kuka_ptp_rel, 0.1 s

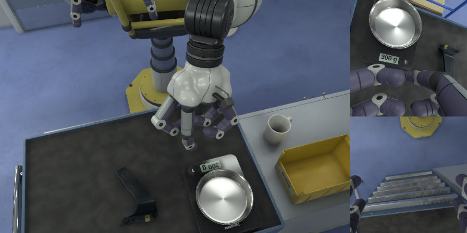R joints 161 18 -115 74 149 -109 -41, 549 -158 242, 0 0 -100, -3 100 0, 202, tips 29 -117 235, 29 116 235, -29 116 235, -29 -116 235. L joints 134 -5 -123 31 -47 84 -37, 968 31 117, 40 -12 -91, 32 -91 26, 0, tips 0 0 235, 29 -18 173, -29 -18 173, -29 18 173. Torso joints 298. Camera 1339 -47 830, -54 5 -84, 11 99 -1

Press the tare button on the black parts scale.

L: PTP_REL {A1 -0.11, A2 0.22, A3 -0.02, A4 0.76, A5 -0.16, A6 -0.57, A7 0.36}
